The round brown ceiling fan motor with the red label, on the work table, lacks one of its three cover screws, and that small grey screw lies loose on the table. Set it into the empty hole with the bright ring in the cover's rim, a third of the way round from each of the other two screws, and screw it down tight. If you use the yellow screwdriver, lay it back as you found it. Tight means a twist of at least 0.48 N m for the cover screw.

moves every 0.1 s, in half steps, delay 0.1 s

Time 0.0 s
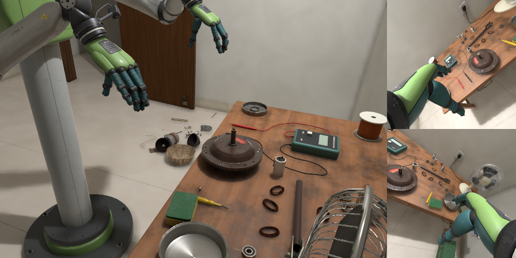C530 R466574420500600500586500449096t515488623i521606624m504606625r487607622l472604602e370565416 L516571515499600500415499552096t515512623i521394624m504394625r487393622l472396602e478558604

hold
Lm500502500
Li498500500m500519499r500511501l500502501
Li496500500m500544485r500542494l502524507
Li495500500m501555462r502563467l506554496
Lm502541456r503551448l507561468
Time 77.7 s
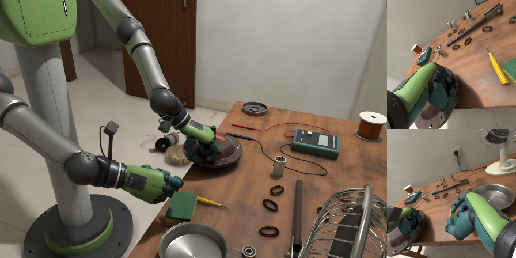C530 R495623407554550568579497439005t518533607i518561608m506544574r490540566l478539559e382575431 L514638444508600499401508507007t518469606i518437608m506457573r491460563l479461557e453560520

Lr500500502l500500502
Li500501500r500500502l500500502
L500500500500498500500t500495500i501505500
hold
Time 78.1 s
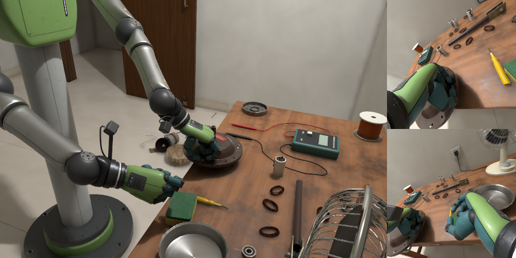C530 R495623407554550568579497439005t518533607i518561608m506544574r490540566l478539559e382575431 L514638444509600499401509506007t518469606i518437608m506457574r490460565l479461559e452560519

L498500501500498500500i501505500
L501502502500496500500i500505500
L502502499500510500500t500499500i500505500
L502500499502532499500t500504501i500505500
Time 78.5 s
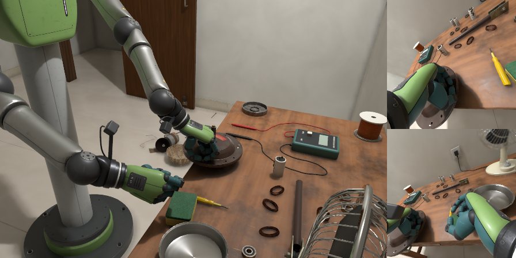C530 R495623407554550568579497439005t518533607i518561608m506544574r490540566l478539559e382575431 L514638444509600499400509505000t518464606i519444608m507457574r490460566l479461560e451559518

L503502503500544500500t500500499i500502498e561520574
L501502502500554500500t500498498i501502498m500500498r500499498l500499498e556512571
L500502500500568500500t500495498i501504498m500500497r500500497e552506572
L499500498500574500500r500500497l500500497e545500562
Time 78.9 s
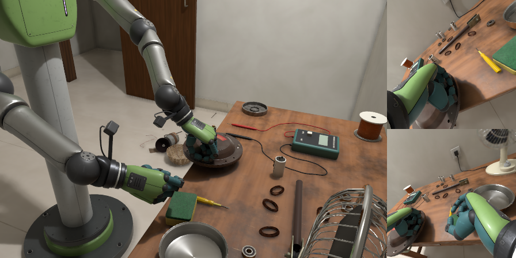C530 R495623407554550568579497439005t518533607i518561608m506544574r490540566l478539559e382575431 L514638444508600497409509540000t518465606i519445608m507457573r490460565l479461559e462563531

L499500498498572501500i501505498m500500497r500500497l500500498
L499502498498564501500t500498499i500503498m500500499r500499499
L500500500500536500500t500499499i500501499m500500501r500500501l500500501
L498502501500504500500t500501500i500499500r500500502
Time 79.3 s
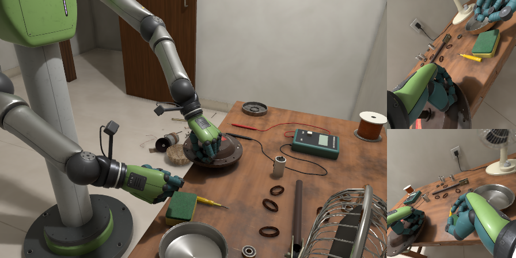C530 R495623407554550568579497439005t518533607i518561608m506544574r490540566l478539559e382575431 L514638443506600493439509578000t518465606i519445608m507457570r490459562l478460556e470562541

L498502501499470502500t500502500i500498500
L498502501498444501500t500503501i500498500
L500500500500428500500t500504500i500497500
L501500502500426500500t500499501i499500500m500500503r500500502l501500502e459496439
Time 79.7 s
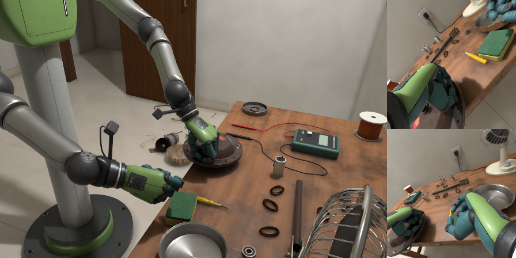C530 R495623407554550568579497439005t518533607i518561608m506544574r490540566l478539559e382575431 L514638444507600495419509559002t518467606i519443608m507457572r490460564l478461558e468563540

L498500501499432498500t500495500
L500498500501436498500t500496500i500501500
L499498498502448499500t500496500r500500501
L500498500502470499500t500500499i500502499
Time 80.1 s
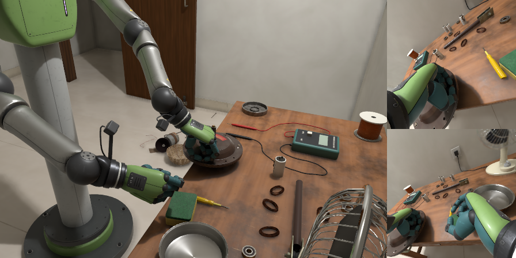C530 R495623407554550568579497439005t518533607i518561608m506544574r490540566l478539559e382575431 L514638444509600498401509514000t517465607i518443608m507457574r490460566l479461560e458562526

L501498502502488499500t501498498i501504498m500500498r500500499l500500499
L501500502m500500497r500500497l500500497
L500500500500506500500t500497499i500503499
L501500498500524500500t500497499i500503499m500500497r500500497
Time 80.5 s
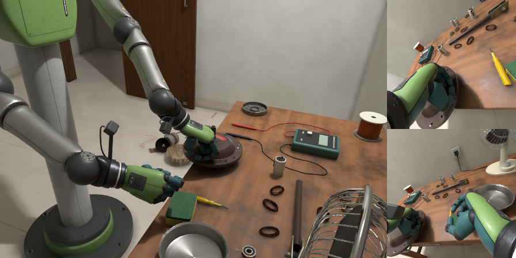C530 R495623407554550568579497439005t518533607i518561608m506544574r490540566l478539559e382575431 L514638444509600500401509505000t518464606i519445607m507457572r490460564l479461558e451559518

L502500499500542500500t500496499i500504499l500500499
L500500500500550500500r500499498
L502500499500562500500
L502502499500574500500i501504498e550500565
